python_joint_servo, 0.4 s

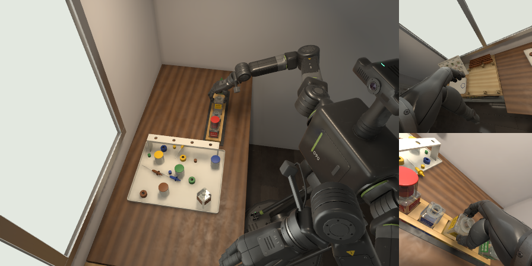R joints 101 124 -116 110 66 -40 21, 230 -616 121, 0 0 -100, 90 -43 0, 45, tips 15 16 124, 23 76 125, 6 76 125, -10 42 56, -22 41 51. L joints 110 39 -55 87 74 -112 40, 477 234 561, 0 0 -100, -100 0 0, 96, tips 15 12 123, 21 -106 124, 4 -106 125, -13 -107 122, -28 -104 102. Torso joints 353. Base. Camera 618 339 1154, -17 -59 -79, -96 28 0
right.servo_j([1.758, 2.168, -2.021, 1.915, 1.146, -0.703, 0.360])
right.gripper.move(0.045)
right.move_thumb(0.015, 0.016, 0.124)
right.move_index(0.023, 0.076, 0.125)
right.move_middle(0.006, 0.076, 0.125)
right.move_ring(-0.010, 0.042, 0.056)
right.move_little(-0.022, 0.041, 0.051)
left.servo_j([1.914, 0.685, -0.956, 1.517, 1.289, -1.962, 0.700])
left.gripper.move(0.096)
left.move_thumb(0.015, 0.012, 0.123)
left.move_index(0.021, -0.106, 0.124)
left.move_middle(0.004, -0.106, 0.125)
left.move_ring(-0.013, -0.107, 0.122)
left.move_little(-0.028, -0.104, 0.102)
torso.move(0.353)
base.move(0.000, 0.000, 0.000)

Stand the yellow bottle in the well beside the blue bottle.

right.servo_j([1.759, 2.164, -2.022, 1.916, 1.141, -0.705, 0.369])
right.gripper.move(0.030)
right.move_thumb(0.017, 0.038, 0.120)
right.move_index(0.022, 0.065, 0.123)
right.move_middle(0.006, 0.066, 0.122)
right.move_little(-0.021, 0.041, 0.051)
